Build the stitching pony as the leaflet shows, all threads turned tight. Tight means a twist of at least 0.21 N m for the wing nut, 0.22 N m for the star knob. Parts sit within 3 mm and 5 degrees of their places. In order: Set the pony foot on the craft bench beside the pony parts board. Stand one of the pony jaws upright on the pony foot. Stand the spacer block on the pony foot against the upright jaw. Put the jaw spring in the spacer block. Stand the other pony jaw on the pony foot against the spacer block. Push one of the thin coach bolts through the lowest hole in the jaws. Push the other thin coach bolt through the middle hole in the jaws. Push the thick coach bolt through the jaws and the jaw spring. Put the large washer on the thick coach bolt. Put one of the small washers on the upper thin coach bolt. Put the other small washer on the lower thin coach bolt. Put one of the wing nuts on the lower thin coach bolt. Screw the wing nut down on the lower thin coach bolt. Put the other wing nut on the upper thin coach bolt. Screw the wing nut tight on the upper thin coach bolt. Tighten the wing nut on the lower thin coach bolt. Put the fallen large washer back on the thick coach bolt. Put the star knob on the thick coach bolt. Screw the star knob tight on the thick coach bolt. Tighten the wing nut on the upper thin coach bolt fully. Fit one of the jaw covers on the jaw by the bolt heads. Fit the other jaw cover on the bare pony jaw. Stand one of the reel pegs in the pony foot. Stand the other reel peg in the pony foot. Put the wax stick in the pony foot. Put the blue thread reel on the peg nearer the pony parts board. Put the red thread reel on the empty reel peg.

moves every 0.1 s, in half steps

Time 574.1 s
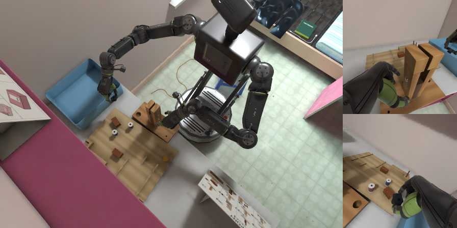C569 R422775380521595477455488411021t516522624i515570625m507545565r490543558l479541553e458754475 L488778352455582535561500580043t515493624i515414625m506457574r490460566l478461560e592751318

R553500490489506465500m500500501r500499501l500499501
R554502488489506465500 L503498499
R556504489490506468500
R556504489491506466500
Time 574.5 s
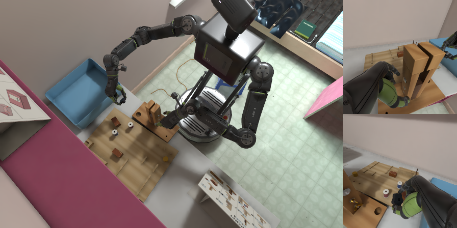C569 R435776377543585468449494414021t516522624i515570625m507545566r490542559l478540553e461758477 L487779352454582535560500580043t515493624i515414625m506457574r490460566l478461560e592751318

R555504491489506465500
R555504491489506465500
R553504490488508467500
R551504489488508467500
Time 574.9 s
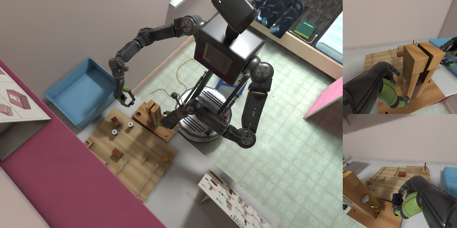C569 R447776375561568459443501418021t516522624i515570625m507545566r490542559l478540553e465764479 L487779352454582535560500580043t515493624i515414625m506457574r490460566l478461560e592751318

R550504491489506465500
R548504492489506465500t499506499
R545504492489506465500
R540506494489506465500
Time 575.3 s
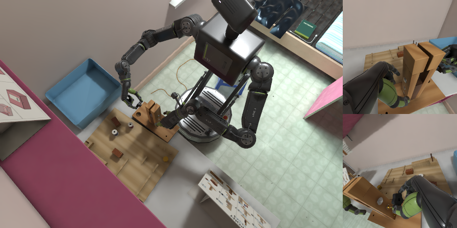C569 R457777372574546451440510420021t515522624i515570625m507545566r490542559l478540553e470770481 L487779352454582535560500580043t515493624i515414625m506457574r490460566l478461560e592751318

R535506494490506468500
R528504495492506473500
R520502497493504480500
R512500499497502489500
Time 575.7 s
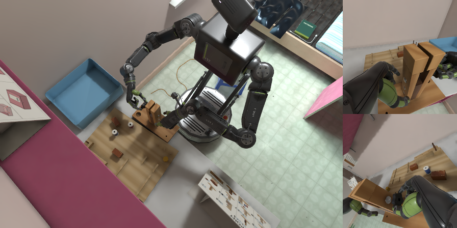C569 R463777371579527445440517422021t515522624i515570625m507545566r490542559l478540553e475775482 L487779352454582535560500580043t515493624i515414625m506457574r490460566l478461560e592751318

hold
hold
hold
R505496496499500502500 L488498509
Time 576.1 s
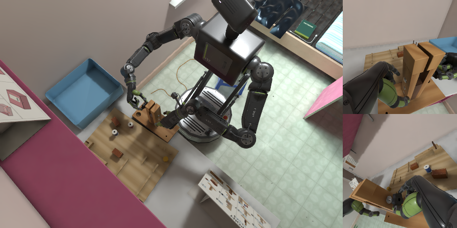C569 R463777371579526445440518422021t515522624i515570625m507545566r490542559l478540553e476776482 L486779352454582535560500580043t515493624i515414625m506457574r490460566l478461560e592751318

R510496490 L475498521502498501500
R510496490497500501500 L475496521
R507496495 L485498515
L494496506
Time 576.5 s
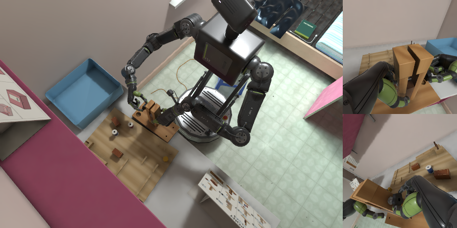C569 R464777369579525444440516422021t515522624i515570625m507545566r490542559l478540553e476776481 L482779356454581535560499580043t515493624i515414625m506457574r490460566l478461560e586752320

L502498501
R504498500
hold
L502498501
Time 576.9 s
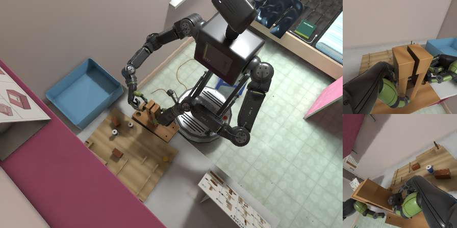C569 R465777369579525444440516422021t515522624i515570625m507545566r490542559l478540553e476776481 L482779356454581535560499580043t515493624i515414625m506457574r490460566l478461560e585753321

hold
hold
R505496498502498501500
R505496498504498502500
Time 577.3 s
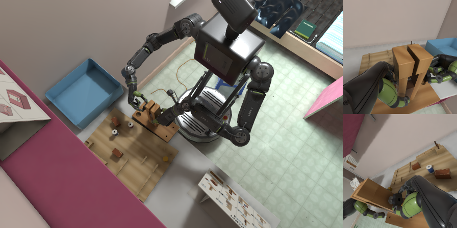C569 R465777369579526445440517422021t515522624i515570625m507545566r490542559l478540553e476776481 L482779356454581535560499580043t515493624i515414625m506457574r490460566l478461560e585753321

R506496497
R509496496 Lm499499500
R509498496
R508498498e497496501
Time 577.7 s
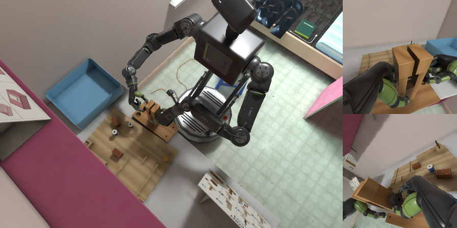C569 R466777368579526445440517422021t515522624i515570625m507545566r490542559l478540553e476776480 L482779356454581535560499580043t515493624i515414625m506456574r490460566l478461560e585753321

R509498496
R506496497
R506498497
R505498498 Lm501501500
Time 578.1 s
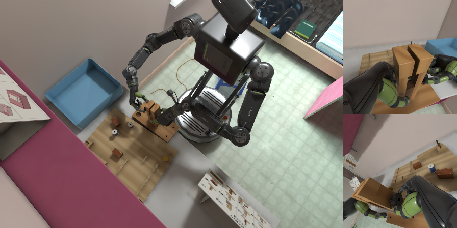C569 R467777367579526445440517422021t515522624i515570625m507545566r490542559l478540553e475775480 L482779356454581535560499580043t515493624i515414625m506456574r490460566l478461560e585752321

hold
R504498500
Ri501493499
hold
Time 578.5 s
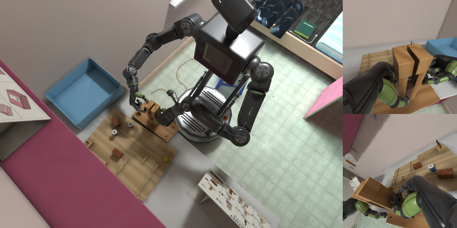C569 R467777367579527445440517422021t515522624i515570625m507545566r490542559l478540553e475776480 L482779356454581535560499580043t515493624i515414625m506457574r490460566l478461560e585752321

Rt500507499r500500499l500501499
Rm500500499
Rr500501499
Rt500504499i500496499 Lt500495500i500506500
Rt500501500i500499500m500500501r500500501
Rt500498500i500502500m500500501l500499501 Lt500495500i500506500
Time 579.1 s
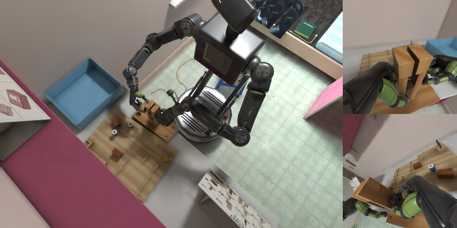C569 R467777367579527445440517422021t515522624i515571625m507545565r490542558l478541552e475776480 L482779356454581535560499580037t515490624i515418625m506457574r490460566l478461560e585752321

Rt500496500i500504500 Lt500496500i500505500
R503498499t500492500i500508500m500500501r500499501 Lt500496500i500505500
Rt500491500i500510500m500499504r500498503l501499503 Li500505500
Ri500507500m500500505r500498503l501499504 Lt500496500i500499500
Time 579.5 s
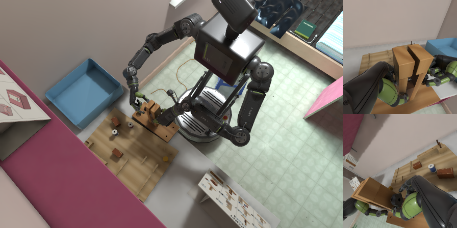C569 R467777367579527445440517422032t515515624i515578625m507544567r490541560l478540554e475776480 L481779356454581535560499580031t515485624i515422625m506457574r490460566l478461560e585752321

Rm500500506r500498503 Lt500496500
Rm500500504r500500502l500500503 Lt500499500i500503500
Rm500499503r500500502 Lt501495500i501508500m500500498r500500499l501500499
Rr500500502l500500502 Lt501491499i502513499m500500497r500500497l501500497
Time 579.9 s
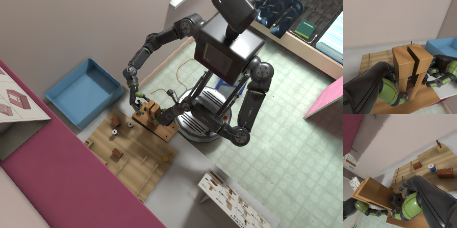C569 R467777367579527445440517422037t515511624i515582625m507544573r490540563l478539558e475776480 L482779356454581535560499580030t515484624i515422625m506457574r490460566l479461560e585752321

Rr500500502 Lt501489499m500500497
Lt501488498i501512498m500500497r500500497
Rr500501501 Lm500500497r500500497l501500497
R505500503500502500500 Li501512498m500500497
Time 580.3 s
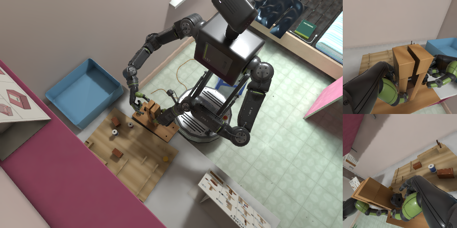C569 R467777367579527445440517422037t515511624i515582625m507543574r490540565l478539559e475776480 L482779356454581535560499580028t515483624i515423625m506457570r490460562l479461556e585752321

R509502509498504499500 Lm500500497r500500497
R511506513498506499500 Lm500500497r500500497l500500498
R513506514496510498500
R514506512497516496500 Lm500500497r499499498l500499498
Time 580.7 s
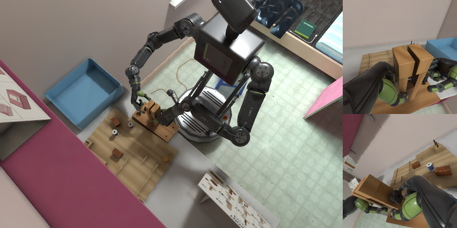C569 R469778369577525441437517424037t515511624i515582625m507543574r490540566l478539559e478777484 L481779356454581535560499580028t515483624i515423625m507457566r491460558l479461553e585752321

R517506511496520495500
R516504509494522494500
R512502502495524493500 L502500501m500499499r500499499l500499499
R510500498496522495500
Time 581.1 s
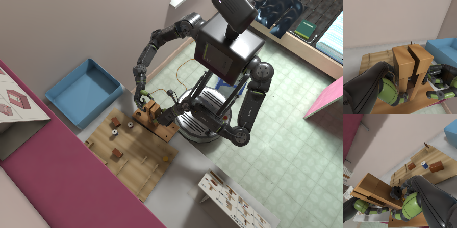C569 R471780370567520429426517435037t515511624i515582625m507543574r490540566l478539559e483778491 L481779356454581535560499580028t515483624i515423625m507456564r490459557l479460552e585753321

R510498498496518495500 L504502502
R507498499497512496500 Lm500499499r500499499l500499499
R504498500498506499500 L502502501
R503498499
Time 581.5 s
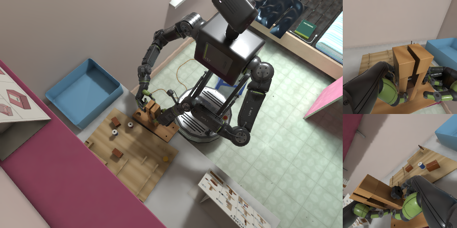C569 R472779370560517422420518442037t515511624i515582625m507543574r490540566l478539559e487780492 L482779356454581535560499580029t516483624i515423625m506455563r490458556l478458551e585753321

hold
hold
R510500515
R518500526503500499500
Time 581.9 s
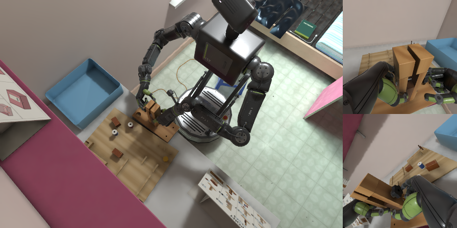C569 R473780371560517422420518442037t515511624i515583625m507543574r490540566l478539559e488780493 L481779356454581535560499580029t516483624i515423625m506455563r490458556l478458551e585753321

R522498527
R519494524
R518490521i500495500
R516482517
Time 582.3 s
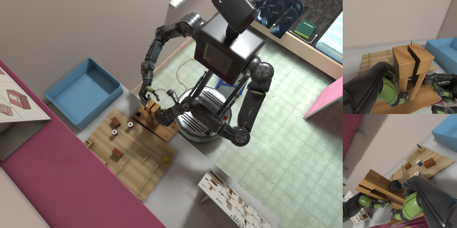C569 R477779376560518422420519443038t515511624i513585625m507543574r490540566l478539559e490779499 L482779356454581535560499580029t515483624i515423625m506455563r490458556l478458551e585753321

R511474513i501494500
R507470508i502494500e494490508
R502468501i503496500e488492501
R498472495i503499501
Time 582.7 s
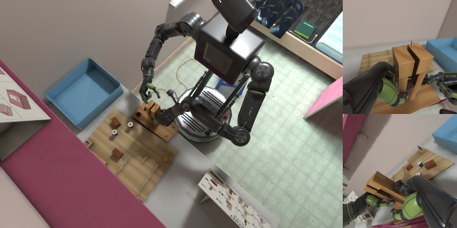C569 R478773377560517422420519443034t515511624i515577625m507543574r490540566l478539559e489777501 L481779356454581535560499580029t516483624i515423625m506455563r490458556l478458551e585753321

R495476488i502502501
R492480482i501504501
R488490480i500505500
R487498477i500506500
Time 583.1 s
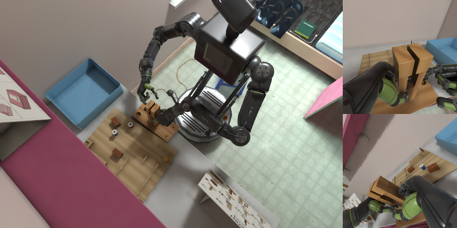C569 R475770374560517422420518442033t515511624i516576625m507543574r490540566l478539559e486777497 L481779356454581535560499580029t516483624i515423625m506455563r490458556l478458551e585753321

R486506479i500508500
R490514481i499509500
R491522486i499508500
R496528491i498507500
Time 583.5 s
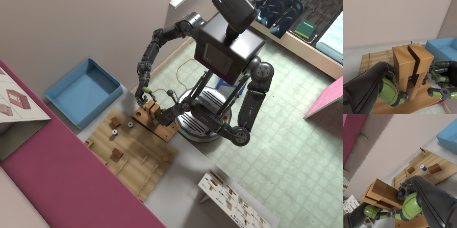C569 R472773370560517422420518442037t515511624i517584626m507543574r490540566l478539559e485779492 L481779356454581535560499580029t516483624i516423625m506455563r490458556l478458551e585753321

R499520497
hold
Ri497499500
Ri497497500
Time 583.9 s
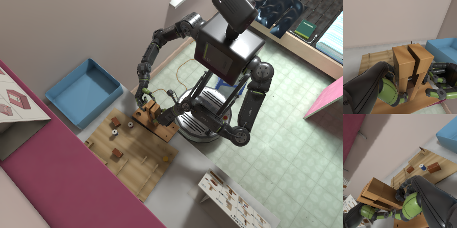C569 R472775370560517422420518442039t515511624i515587626m507543574r490540566l478539559e485779492 L481779356454581535560499580029t516483624i515423625m506455563r490458556l478458551e585753321

Ri498496500
Ri499496500
Ri499495499
hold
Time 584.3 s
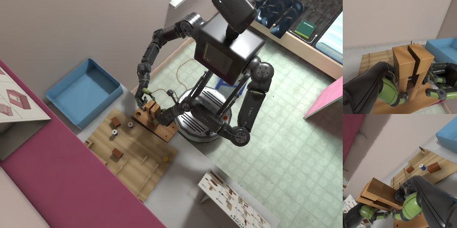C569 R472775370560517422420518442038t515511624i514585625m507543574r490540566l478539559e485779492 L482779356454581535560499580029t516483624i516423625m506455563r490458556l478458551e585753321

Ri500494499
R504502502i500494500
R505512503i500493500
R510522507
R513524514i500493500
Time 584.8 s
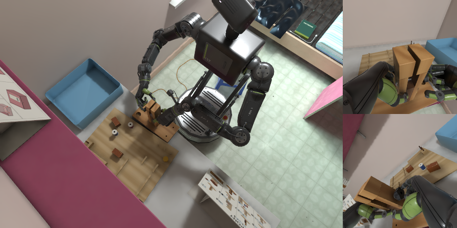C569 R473777370560518422420518442038t515511624i514584625m507543574r490540566l478539559e486779493 L482779356454581535560499580029t516483624i516423625m506455563r490458556l478458551e585753321

R516516517498500499500
R519508519i501493500
R520498522i501493500
R518490521i501493500
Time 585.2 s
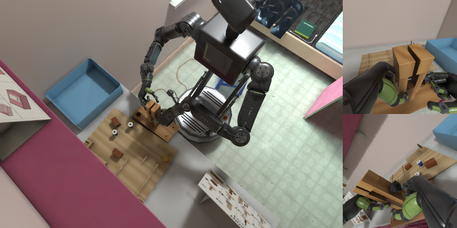C569 R476780374560517422420519442036t515511624i514581625m507543574r490540566l478539559e489779498 L482779356454581535560499580029t515483624i516423625m506455563r490458556l478458551e585753321

R516482517i501494500
R513476514
R509472509i502498500
R505472503i502500501
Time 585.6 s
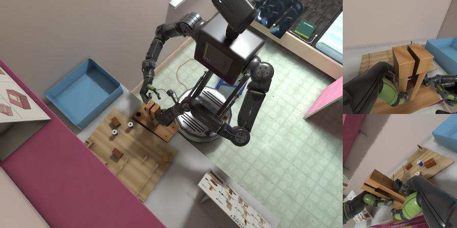C569 R478776377560517422420519442034t515511624i515576625m507543574r490540566l478539559e490777501 L481779356454581535560499580029t516483624i515423625m506455563r490458556l478458551e585753321

R500472496i502502501
R495474488i501504501
R491480484i500505500
R488488480i499504500
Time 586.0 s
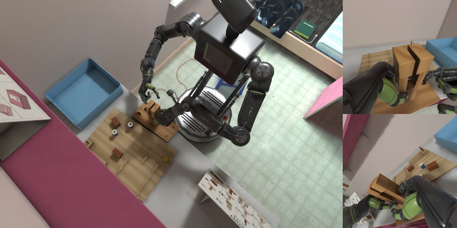C569 R477771375560517422420518442034t515511624i516578626m507543574r490540566l478539559e488778498 L481779356454581535560499580029t516483624i515423625m506455563r490458556l478458551e585753321

R488494480i499504499
R486502479i499507500
R488514480i498508500
R491522484i498509500
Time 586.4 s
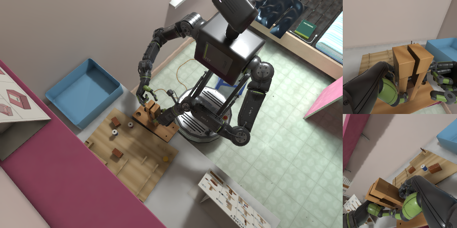C569 R474771371560516422420518442034t515511624i517577625m507543574r490540566l478539559e486779493 L481779356454581535560499580029t516483624i515423625m506455563r490458556l478458551e585753321

R494530490i497510500
R501534498
R504532505
R509524512i498499499
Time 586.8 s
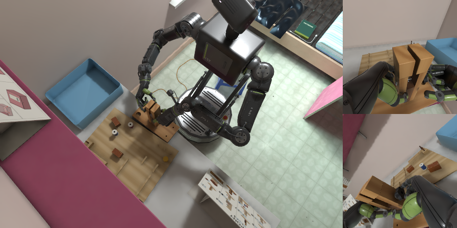C569 R473777370560517422420518442040t515511624i515588625m507543574r490540566l478539559e486780493 L481779356454581535560499580029t516483624i516423625m506455563r490458556l478458551e585753321

R514518517i498496499
R516510520i499495500
R518502521i500493500
R518494521i501492500
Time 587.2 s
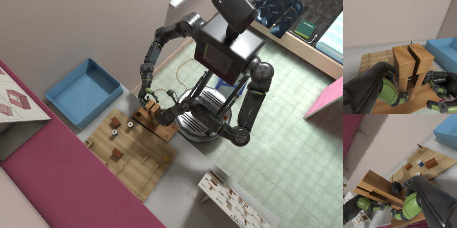C569 R476780374560517422420518442040t515511624i513588625m507543574r490540566l478539559e489779497 L482779356454581535560499580029t516483624i516423625m506455563r490458556l478458551e585753321

R516486520i502491500
R515478515i502492501
R510474510
R504472505i502496501
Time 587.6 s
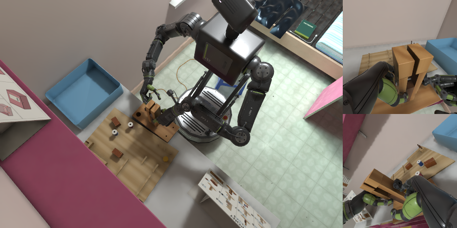C569 R478777377560517422420519442035t515511624i513580625m507543574r490540566l478539559e490778500 L482779356454581535560499580029t516483624i515423625m506455563r490458556l478458551e585753321

R501470498i502498500
R496472491i502500500
R492476485i502502500
R490484481i501504500
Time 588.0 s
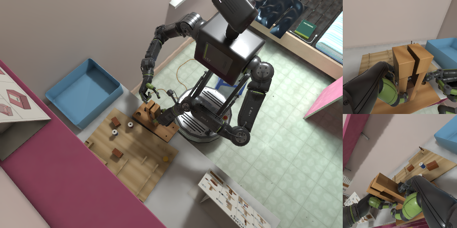C569 R477771376560517422420518442033t515511624i516576625m507543574r490540566l478539559e488778498 L481779356454581535560499580029t516483624i515423625m506455563r490458556l478458551e585753321

R486492479i501506500
R486502479i500507500
R489510478i500509501
R492520482i498509501
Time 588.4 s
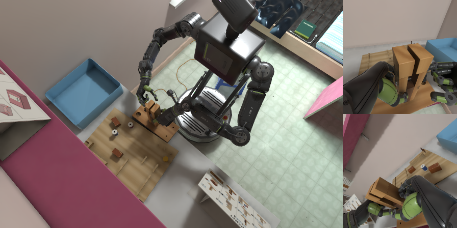C569 R474771371560516422420518442034t515511624i517577625m507543574r490540566l478539559e486779493 L481779356454581535560499580029t516483624i515423625m506455563r490458556l478458551e585753321

R493526487i498509500
R497532496i498506500
R503532504
R509528509i497499500
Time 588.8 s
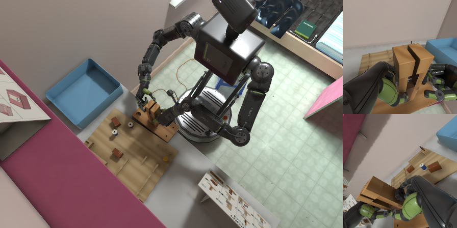C569 R473776370560516422420518442040t515511624i516588626m507543574r490540566l478539559e486780492 L481779356454581535560499580029t516483624i516423625m506455563r490458556l478458551e585753321

R512520511
R509510509i497495499
Ri499494499
R504498502i500493500
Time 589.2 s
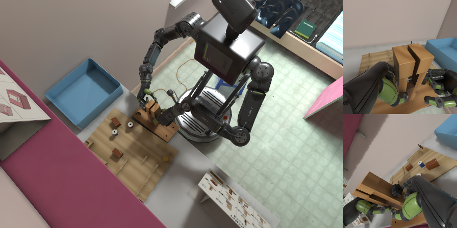C569 R474779371560517422420518442039t515511624i513587625m507543574r490540566l478539559e488780494 L482779356454581535560499580029t516483624i516423625m506455563r490458556l478458551e585753321

Ri501493500
Ri501493500
R499496502i501493500
R488496501i501493500
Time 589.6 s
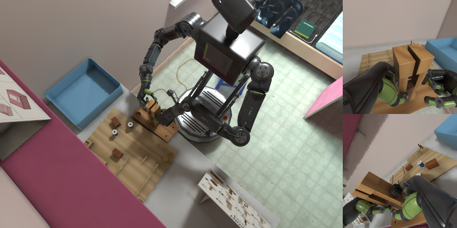C569 R474780371561517422421519442038t515511624i514584625m507543574r490540566l478539559e488780494 L482779356454581535560499580029t516483624i516423625m506455563r490458556l478458551e585753321

R480492503i501493500
R486474517i501495500
R501456528i501497500
R515450526i501499500
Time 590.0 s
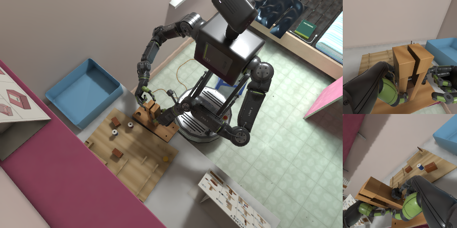C569 R472775374560517422420518442034t515511624i515578625m507543574r490540566l478539559e485776497 L481779356454581535560499580029t516483624i516423625m506455563r490458556l478458551e585753321

R524458515i500503500
R525474500i500504500
R525490488
hold
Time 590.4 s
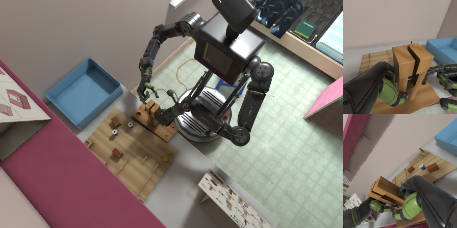C569 R476769375560517422420519442036t515511624i515581625m507543574r490540566l478539559e486777498 L481779356454581535560499580029t516483624i516423625m506455563r490458556l478458551e585753321

R506496497
R503496499
hold
hold
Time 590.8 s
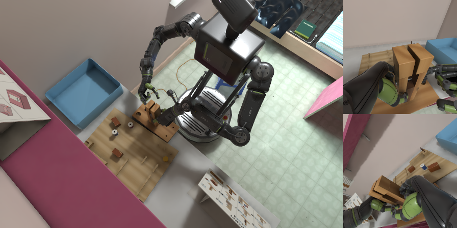C569 R477769375560517422421518442036t515511624i515581625m507543574r490540566l478539559e486777497 L481779356454581535560499580029t516483624i516423625m506455563r490458556l478458551e585753321

R497504494
R491508486
R489510483
R491510484i499503500
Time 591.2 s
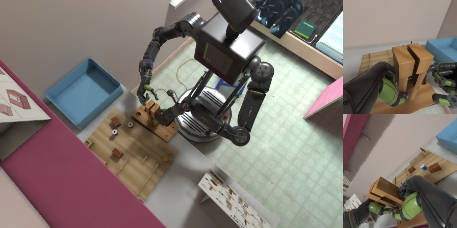C569 R475770372560516422420518442035t515511624i516578625m507543574r490540566l478539559e486778495 L481779356454581535560499580029t516483624i515423625m506455563r490458556l478458551e585753321

R494514486
R495518488i498507501
R498524492i497507501
R500526496
